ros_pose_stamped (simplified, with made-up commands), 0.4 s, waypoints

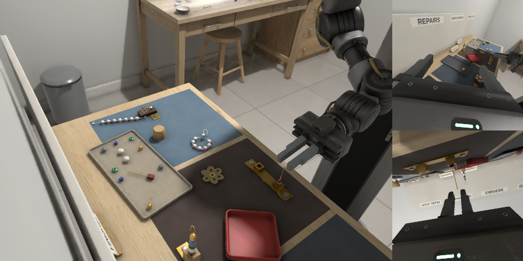R 393 -113 81, 94 -27 -22, 28 96 0, 16. L 604 259 214, 24 -94 -24, -97 -23 -7, 110. Base. Camera 842 -10 507, -61 -46 -65, -63 77 4
right_pose: {position: {x: 0.3934, y: -0.1132, z: 0.0813}, orientation: {x: 0.111, y: 0.772, z: -0.089, w: 0.620}}
right_gripper: {position: 0.0155}
left_pose: {position: {x: 0.6041, y: 0.2593, z: 0.2140}, orientation: {x: 0.604, y: -0.503, z: 0.502, w: 0.361}}
left_gripper: {position: 0.1100}
base: {forward: 0.0000, left: 0.0000, turn_left: 0.000}

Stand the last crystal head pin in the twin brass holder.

right_pose: {position: {x: 0.4847, y: -0.2315, z: 0.0825}, orientation: {x: 0.206, y: 0.860, z: -0.116, w: 0.451}}
left_pose: {position: {x: 0.6043, y: 0.2589, z: 0.2139}, orientation: {x: 0.604, y: -0.503, z: 0.501, w: 0.361}}
base: {forward: -0.0002, left: 0.0000, turn_left: 0.000}
